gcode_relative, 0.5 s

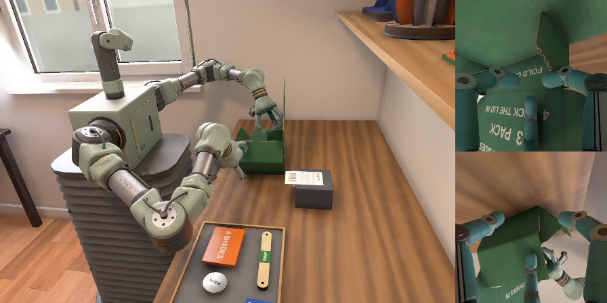R 418 -8 85, 13 66 -74, -55 67 50, 79, tips 0 -48 147, 41 24 146, -41 24 146. L 533 279 86, 39 -44 -81, 19 90 -40, 32, tips 0 24 133, 21 -12 133, -20 -12 133. Base. Camera 596 -934 622, -19 87 -46, 98 18 -7

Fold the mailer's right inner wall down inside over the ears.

T1 G91 G1 X-4.4 Y50.5 Z-12.4 A0.0 B-5.8 C-2.1 S80.0
T1 M100 (middle) -0.8 -0.5 1.0
T2 G91 G1 X0.0 Y0.4 Z-0.1 A0.0 B0.0 C0.0 S37.0
